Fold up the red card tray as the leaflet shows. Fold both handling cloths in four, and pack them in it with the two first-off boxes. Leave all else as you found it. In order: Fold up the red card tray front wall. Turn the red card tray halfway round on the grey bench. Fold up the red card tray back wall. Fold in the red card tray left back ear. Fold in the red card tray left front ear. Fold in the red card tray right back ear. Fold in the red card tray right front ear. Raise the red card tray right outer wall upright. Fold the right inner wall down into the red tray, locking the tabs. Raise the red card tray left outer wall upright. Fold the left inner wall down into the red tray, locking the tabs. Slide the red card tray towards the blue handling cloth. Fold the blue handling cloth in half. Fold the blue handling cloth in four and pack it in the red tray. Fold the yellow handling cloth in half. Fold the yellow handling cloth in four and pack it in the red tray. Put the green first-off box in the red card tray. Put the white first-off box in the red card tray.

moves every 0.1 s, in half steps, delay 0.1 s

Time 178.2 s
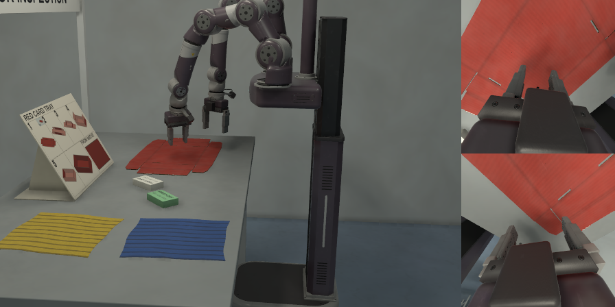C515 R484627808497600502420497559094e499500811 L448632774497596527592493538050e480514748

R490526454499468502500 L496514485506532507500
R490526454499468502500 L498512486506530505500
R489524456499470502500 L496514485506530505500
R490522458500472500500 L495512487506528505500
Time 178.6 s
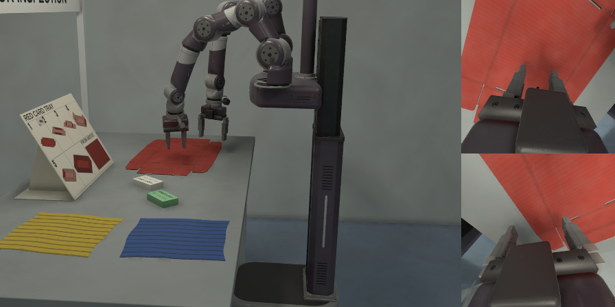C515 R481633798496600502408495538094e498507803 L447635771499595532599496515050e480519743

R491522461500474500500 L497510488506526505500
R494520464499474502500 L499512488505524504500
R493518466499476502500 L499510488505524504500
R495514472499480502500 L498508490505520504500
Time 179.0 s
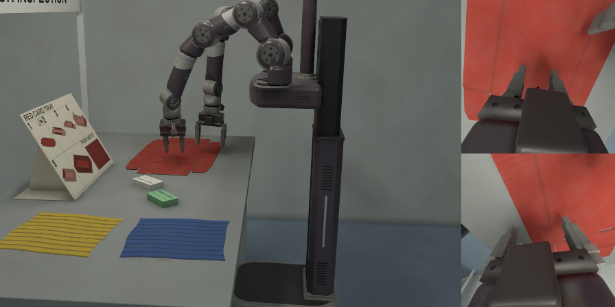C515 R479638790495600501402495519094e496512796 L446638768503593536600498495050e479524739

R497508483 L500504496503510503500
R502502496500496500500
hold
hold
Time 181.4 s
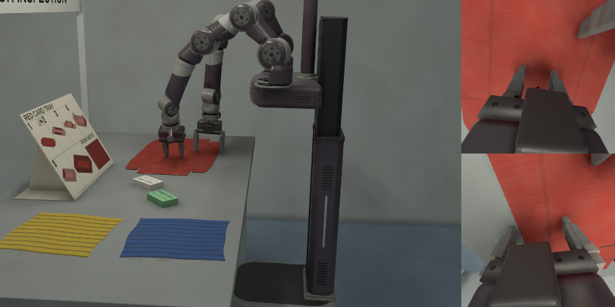C515 R478645788495600501401495513094e494519793 L446644768505593537599500487050e477530739

hold
R500500500499500502497
hold
R498500499500500500497
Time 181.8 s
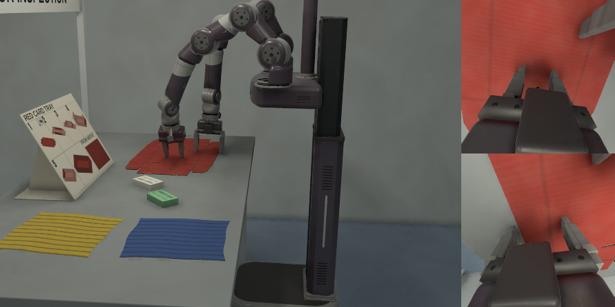C515 R478645788495600500401495513091e494519794 L446644768505593537599500487050e477530739

hold
R497500501500500500497
hold
R498498499501500503497
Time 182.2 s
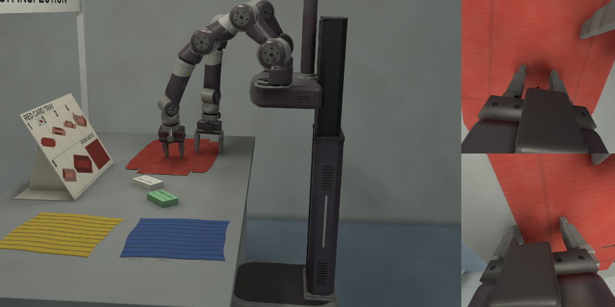C515 R478645788495600500401495513085e493519793 L446644768505593537599500487050e477530739

hold
R500500500500500500497
hold
R497500501500500500497
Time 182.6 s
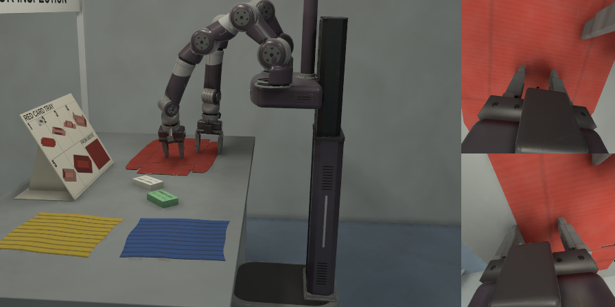C515 R478645787495600501401495513079e494520793 L446644768505593537599500487050e477530739

hold
R497498501499500502497
hold
R496498498501500503497
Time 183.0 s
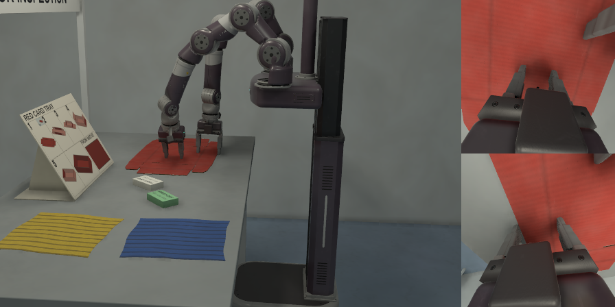C515 R478645788495600500401495513074e493519793 L446644768505593537599500487049e477530739

hold
hold
R496500500
hold
hold
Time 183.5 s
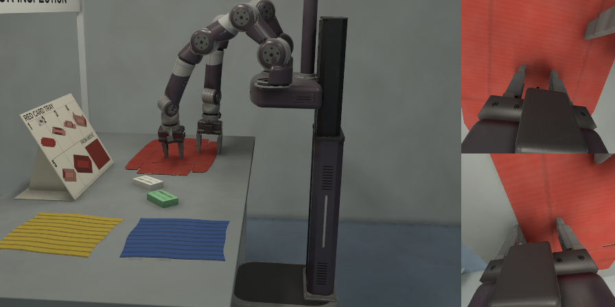C515 R478645788495600501401495512072e494520794 L446644768505593537599500487049e477530739

hold
hold
R494496499
R494492499
R494486499
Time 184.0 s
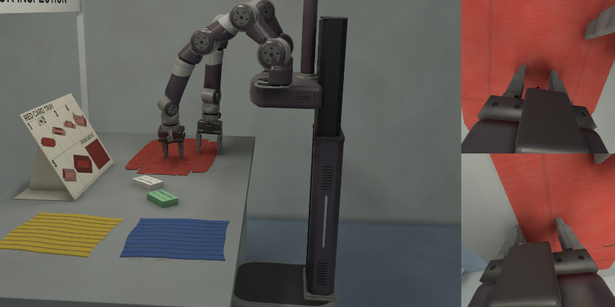C515 R478645788495600501401495512072e494519794 L446644768505593537599500487049e477530739

R494484499
R494484499
R497484501
R497484501
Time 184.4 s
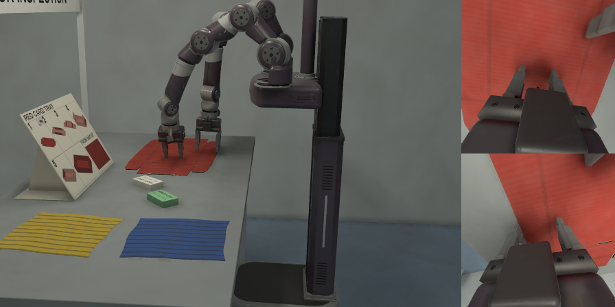C515 R477642788494600501401494513071e494517794 L446644768505593537599500487049e477530739

R496484500
R497486503
R495484502
R495486502
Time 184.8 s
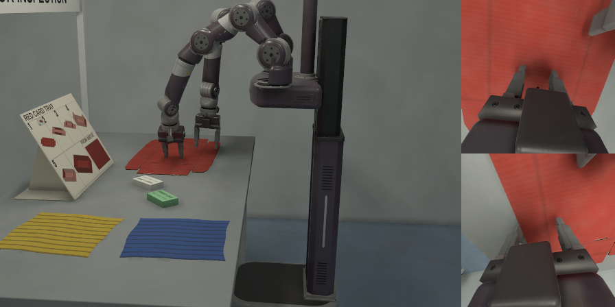C515 R476639788494600501401494513071e493514794 L446644768505593537599500487049e477530739

R493486501
R493488501
R493490501
R493490501
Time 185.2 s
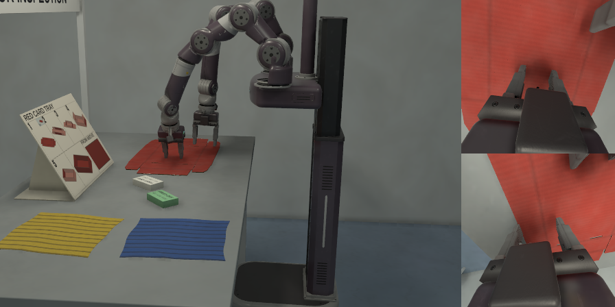C515 R474636788494600501401494513071e492511794 L446644768505593537599500487049e477530739

R495492502
hold
hold
hold
R506504496
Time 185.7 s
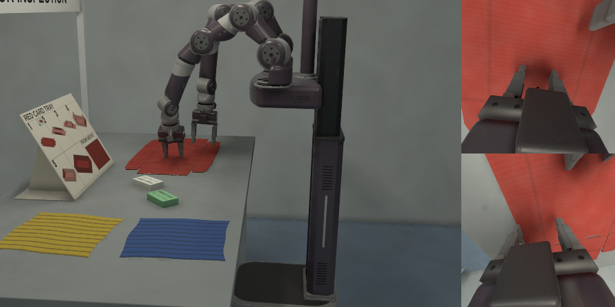C515 R473635788494600501401494513071e491510794 L446644768505593537599500487049e477530739

R511510494500498500500 L506510501
R515514491
R516516490 L504510500
R518518490
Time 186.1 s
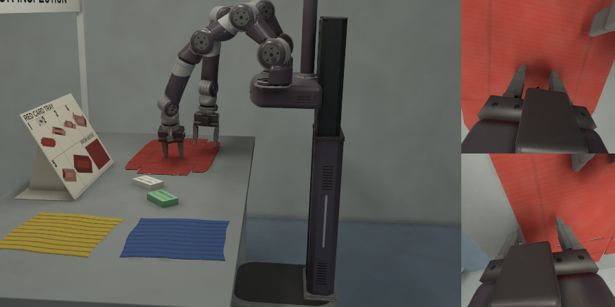C515 R475637787494600501401494512071e492512793 L446644768505593537599500487049e477530739

R518520490498498499500 L504512502
R513520491
R509522495
R505520498
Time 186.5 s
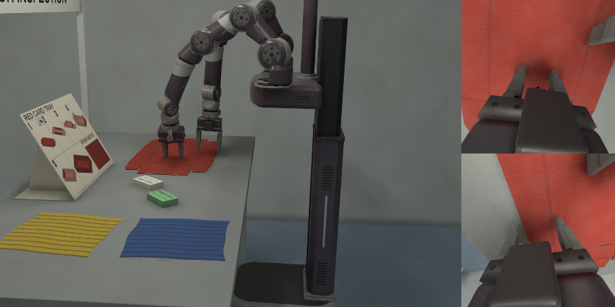C515 R478642785495600500401495511071e494516791 L446644768505593537599500487049e477531739

R500518500
R496510500
R493502501
R493500501
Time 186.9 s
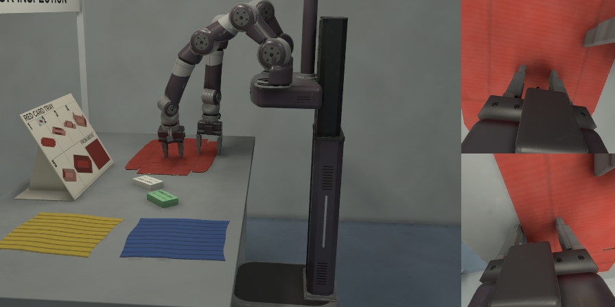C515 R478645784495600500401495511071e494520791 L446644768505593537599500487049e477531739

R495500502
L502514501
hold
hold
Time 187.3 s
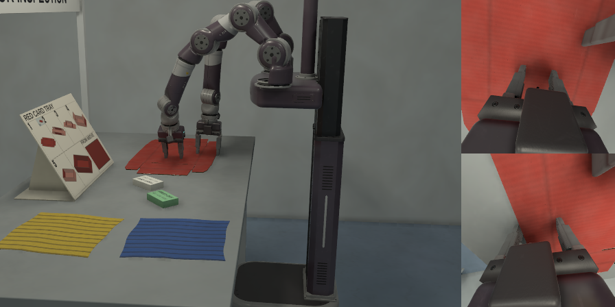C515 R477645785495600500401495511071e493520791 L446644768505593537599500487049e477531739

R496498500
R493498501
R493496501501500503500
R493492501502500505500
R492486499501500512500
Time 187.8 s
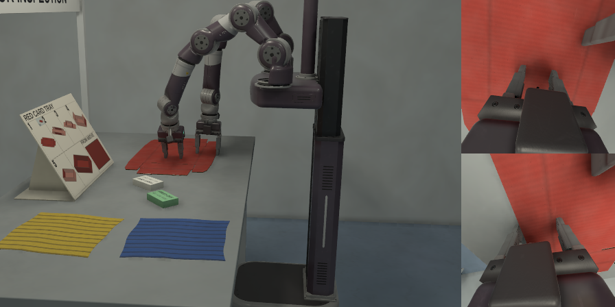C515 R477645785495600501401495511072e493520791 L445644768505593537599500488049e476531738

R494482499501500518500 L505514502
R493478501502500521500e573498522
R492478503502500519500
R493480506504500520500
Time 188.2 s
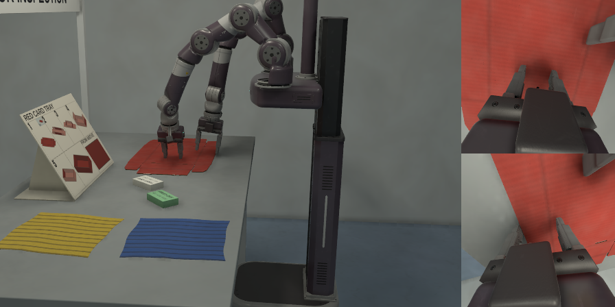C515 R476641785484599502402484511071e506519795 L445644768504593537599500488049e476531739

R493480501502500519500
R492482499500500515500
R490484498499500511500
R487486500e495490496
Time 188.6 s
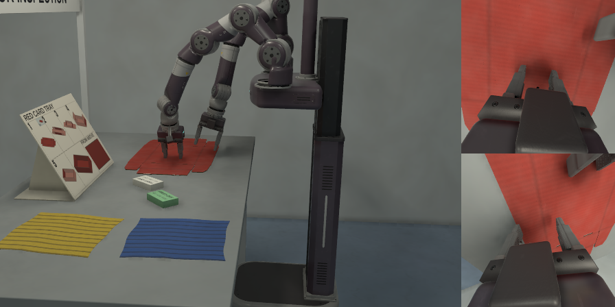C515 R474637785472596503405472510071e512517796 L445644768505593537599500488049e476531739

R486488502501500503500e485488495 Le501512503
R485492504
R483496503
R488496503
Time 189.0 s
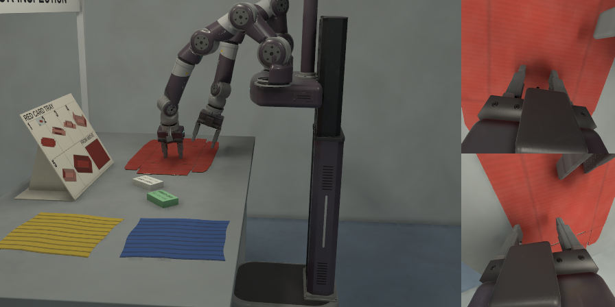C515 R471635785469595503405469510071e510515796 L445644768505593537599500488049e477531739

hold
hold
hold
R504504500500500496500
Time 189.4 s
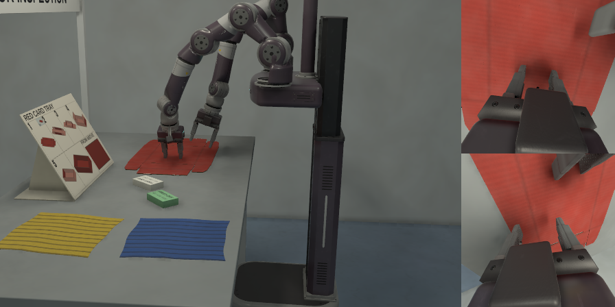C515 R470634786469595503406469510071e509515796 L445644768505593537599500488049e477531739

R509508500499500493500
R510510498498500490500
R512510497499500488500
R514512498498500486500
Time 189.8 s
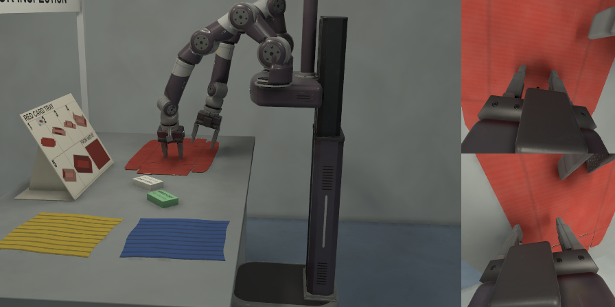C515 R472636785474597503404474510071e506515795 L445644768505593537599500488049e477531739

R513512500498500486500
R513512500498498486500
R516514499498498486500
R516514499498500486500
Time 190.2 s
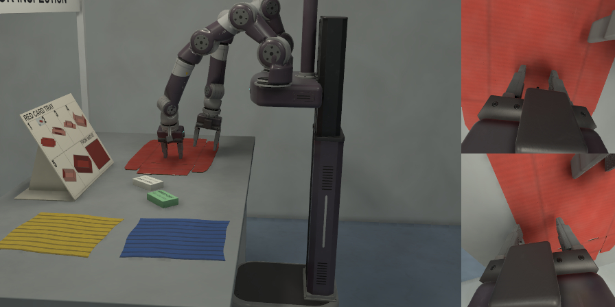C515 R475639785485599501402485510071e500515793 L445644768505593537599500488049e477531739

R514512498500500487500
R512512499499498488500
R509516500500500491500
R504518502500500496500
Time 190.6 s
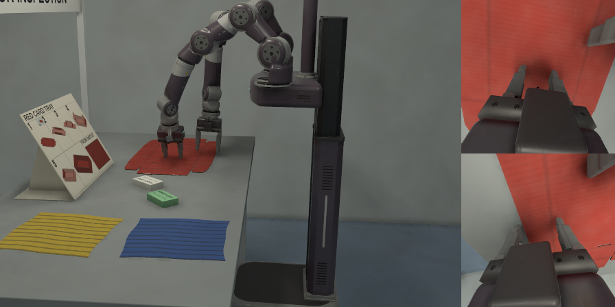C515 R477642784494600500401494509071e492516790 L445644768505593537599500488049e477531739

R499516502
R496508500
R496502500
R495500502
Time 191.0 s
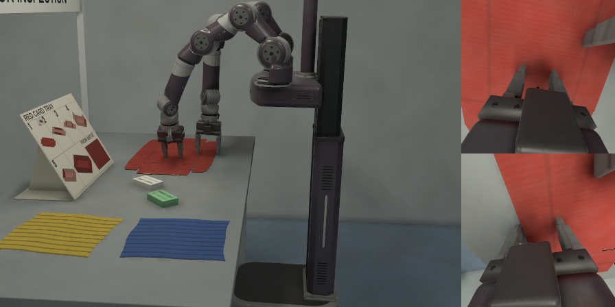C515 R477645784495600501401495509071e490519790 L445644768505593537599500488049e477531739

R493500501
R495500502
hold
hold
R497498501
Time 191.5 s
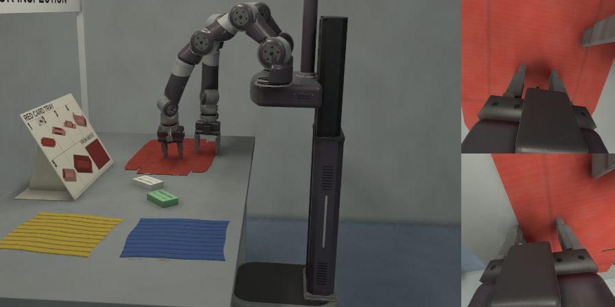C515 R476645785496600500401496509071e489519790 L445644768505593537599500488049e477531739

R497496501
R496494500
R496492500
R496492500
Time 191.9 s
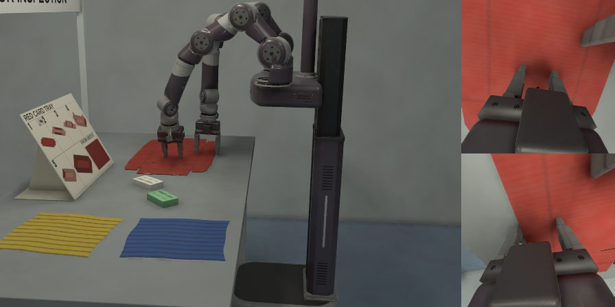C515 R476645785496600501401496509072e489519790 L445644768505593537599500488049e477531739

R496492500
hold
hold
hold
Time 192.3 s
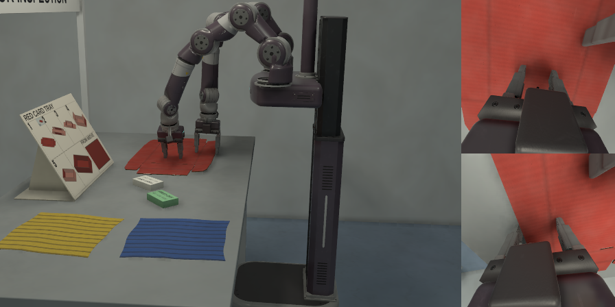C515 R476644785496600501401496509072e489518790 L445644768505593537599500488049e477531739

R495494502
R495492502
R494492499
R494492499
R497494501
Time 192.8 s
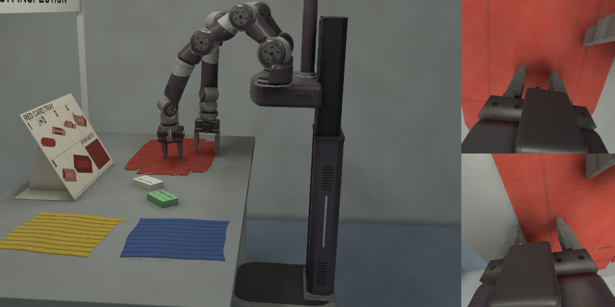C515 R475643785495600501401495509071e488517790 L445644768505593537599500488049e477531739

R499492502
R499494502
R497494501
hold
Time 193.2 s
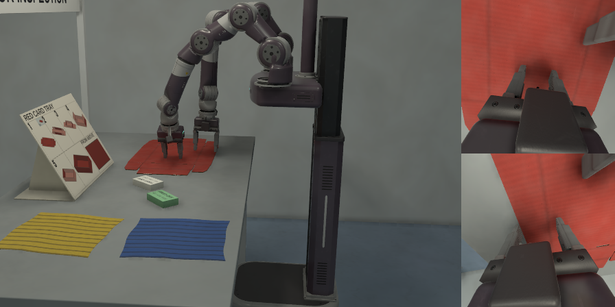C515 R475641785495600501401495509071e488515790 L445644768505593537599500488049e477531739

hold
hold
R503500488500500500479
R507500475
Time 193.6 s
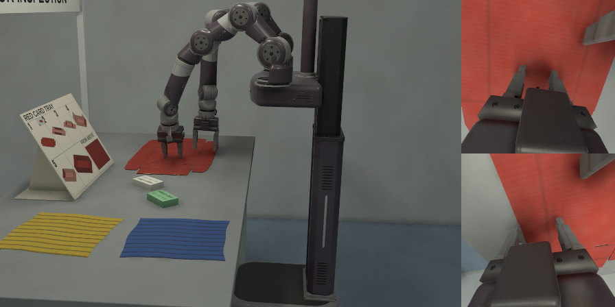C515 R475641785495600501401495509071e488515790 L445644768505593537599500488049e477531739

R509500467
R508500462 L506516501
R507502459
R507502457 L505518502
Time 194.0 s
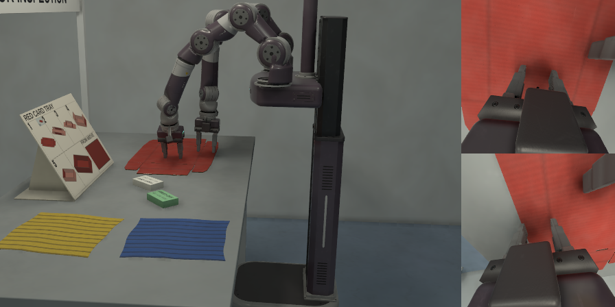C515 R476641778495600501401495509050e489515784 L445644768505593537599500488049e476531739

R507502455
R509502456
R507504461 L505520502
R504508467499500502500
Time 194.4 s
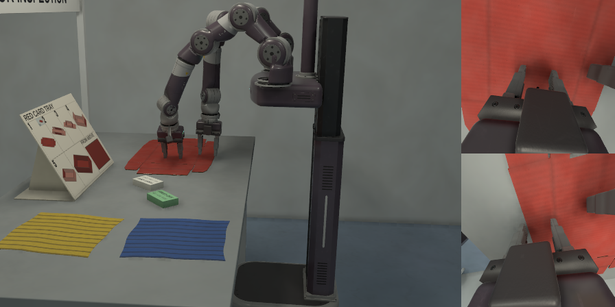C515 R478642769495600501401495509050e490516775 L445644768505593537599500488049e476531739

R500514480 L504520502
R496520494
R491514500
R490506502
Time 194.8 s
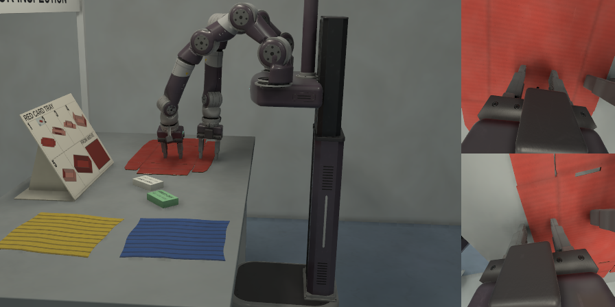C515 R479645764494600501401494509050e491519772 L445644768505593537599500488049e476531739

R488502501
R484502501
R484502501
R487502500
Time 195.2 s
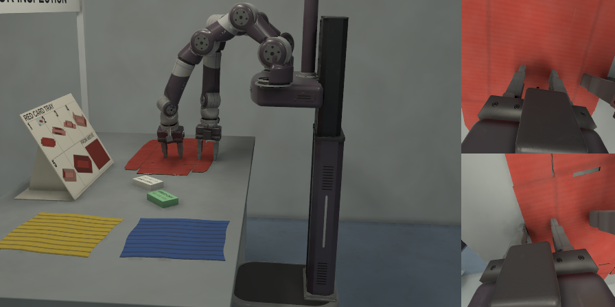C515 R477645764495600500401495509050e489519772 L445644768505593537599500488049e476531739

hold
hold
R487500500
R484500501
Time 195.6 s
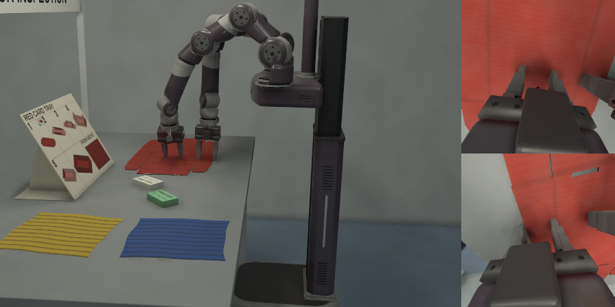C515 R477645764495600500401495509051e488519772 L445644768505593537599500488049e476531738

R486496502
R487492500
R487490500
R487490500
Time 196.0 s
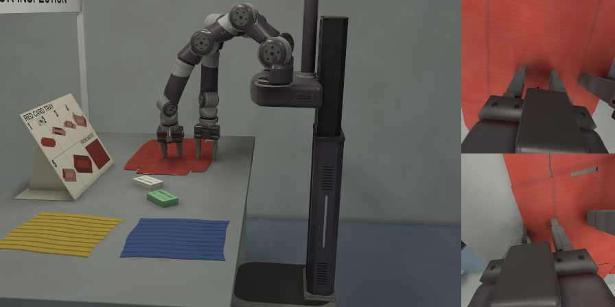C515 R476644765495600501401495509051e488519772 L445644768505593537599500488049e476531738

R487488500
R487488500
R485486500
R485486500
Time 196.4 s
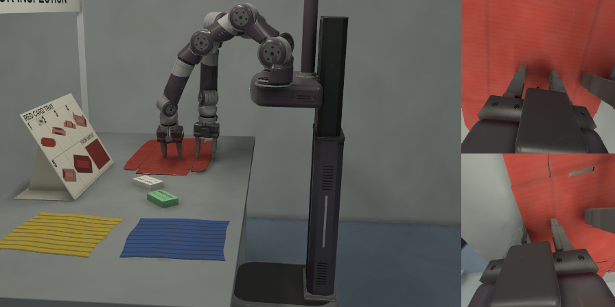C515 R476643765495600501401495509051e487517772 L444644768504593537599500488049e476531738

R485486500
R483488499
R489492499
hold
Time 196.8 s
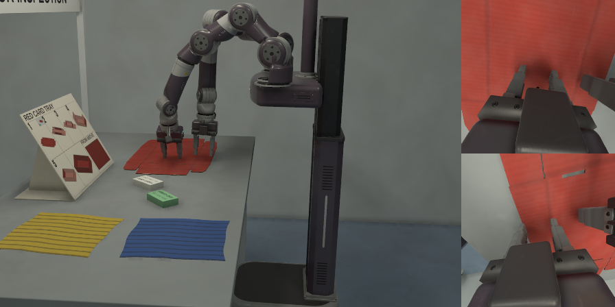C515 R474641765494600501401494509050e487515772 L444644768505593537599500488049e476531738

hold
R499500502
R499500502
L507518503
L507514503
L505510502
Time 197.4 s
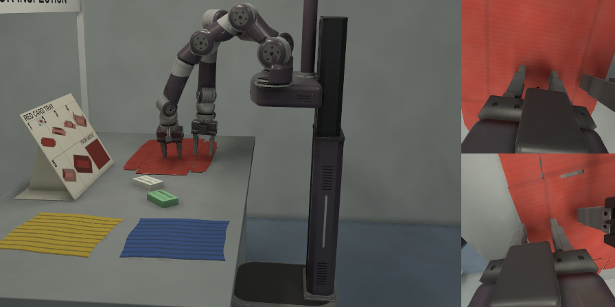C515 R473640765494600501401494509050e486515772 L444644768505593537599500488049e476531739

L505508502
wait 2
L503508503
L498508504 B497500500
L491508505 B494500500
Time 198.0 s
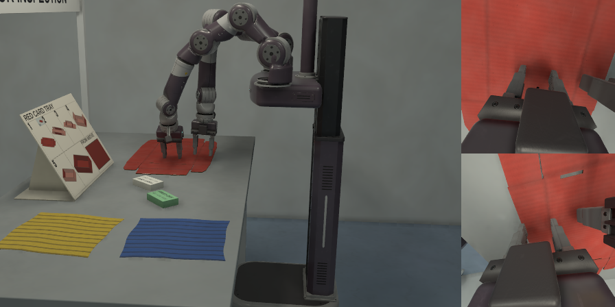C515 R473640765494600501401494509050e487514772 L444644768505593537599500488049e476531739

L487508505 B492500500
L484508506 B490500500
L480508506 B488500500
L475508506 B486500500
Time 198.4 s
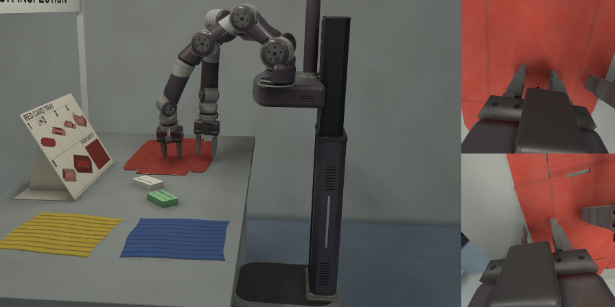C515 R477640764494600501401494509050e490514772 L444644768505593537599500487049e478532738

L473506507 B485500500
L473506507 B485500500
L475506506 B485500500
L477506507 B486500500
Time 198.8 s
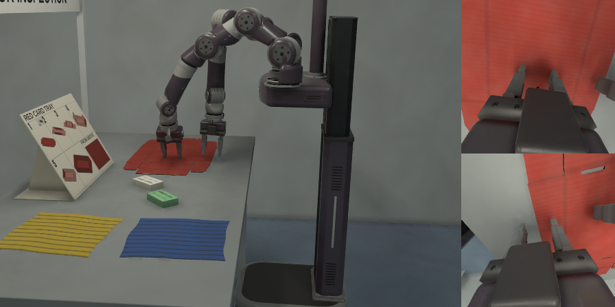C515 R483640763494600501401494509050e496514771 L444644768505593536599500487049e481534738

L480506506 B487500500
L484506506 B490500500
L489508506 B492500500
L492508503 B494500500
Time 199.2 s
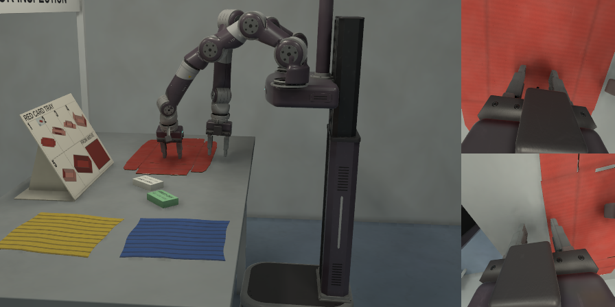C515 R488640763494600501401494509050e501514770 L444644768505593536599500487049e484537737

hold
hold
hold
L500500500 B498500500
